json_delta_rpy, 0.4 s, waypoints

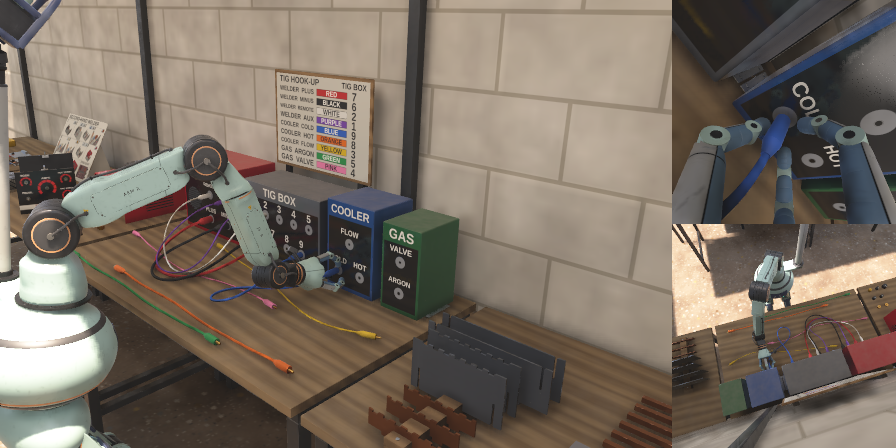R 649 -243 59, 96 0 -28, 14 -87 48, 36, tips 0 -26 146, 23 13 146, -22 13 146. Base. Camera -529 -1393 782, 68 66 -33, 70 -71 1

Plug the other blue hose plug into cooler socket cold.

{"arm": {"position": {"x": -6.4, "y": 1.7, "z": 0.7}, "grip": 0.00, "thumb": {"thumb_x": 0.0, "thumb_y": 25.3, "thumb_z": -10.8}, "index": {"index_x": -29.5, "index_y": -15.9, "index_z": -15.6}, "middle": {"middle_x": 28.3, "middle_y": -17.3, "middle_z": -16.0}}, "base": {"forward": -0.2, "left": 0.0, "turn_left": 0.0}}
